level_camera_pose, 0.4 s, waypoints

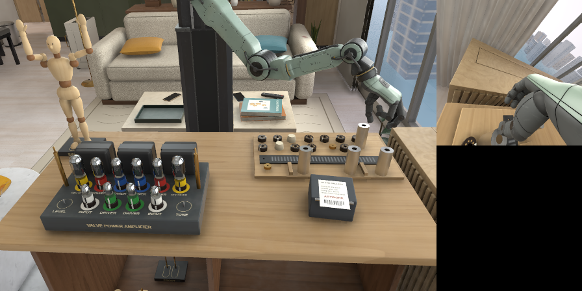R 537 574 1036, 0 100 0, 83 0 -56, 43, tips 19 25 148, 31 87 150, 8 87 150, -14 48 79. Base. Camera 703, -2 53 85, 100 4 0
R634643509500600500583500444043t500500500i500500500m500500500r500500500 B500500500

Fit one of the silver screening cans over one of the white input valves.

R623642514t500500501
